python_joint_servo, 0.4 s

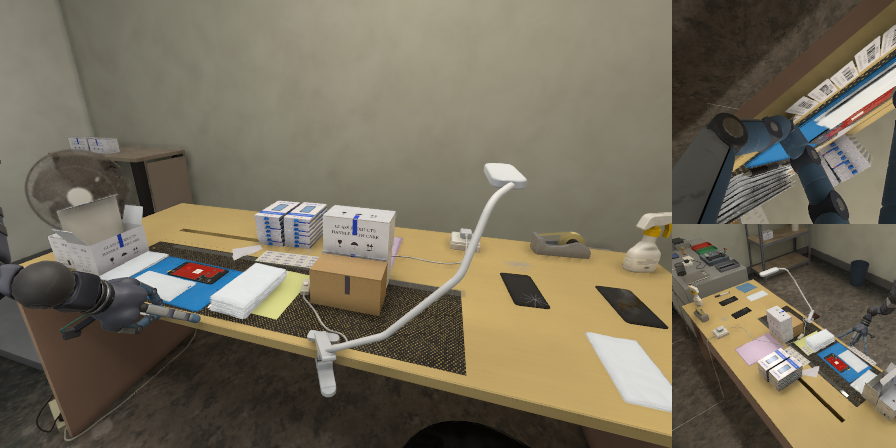R joints 127 -2 45 -69 -56 -77, 145 -141 11, 70 6 -71, 70 6 71, 0, tips 0 -4 144, 102 0 140, 0 5 146, -102 0 140. Torso joints 486. Base. Camera -292 -703 445, 89 29 -36, 31 -95 0
arm.servo_j([2.217, -0.043, 0.787, -1.206, -0.969, -1.336])
arm.gripper.move(0.000)
arm.move_thumb(0.000, -0.004, 0.144)
arm.move_index(0.102, 0.000, 0.140)
arm.move_middle(0.000, 0.005, 0.146)
arm.move_ring(-0.102, 0.000, 0.140)
torso.move(0.486)
base.move(0.000, 0.000, 0.000)

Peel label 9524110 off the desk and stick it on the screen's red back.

arm.servo_j([2.051, -0.064, 0.936, -1.322, -0.979, -1.146])
arm.move_thumb(0.000, 0.024, 0.122)
arm.move_index(0.099, 0.000, 0.142)
arm.move_middle(0.000, -0.036, 0.105)
arm.move_ring(-0.097, 0.000, 0.141)
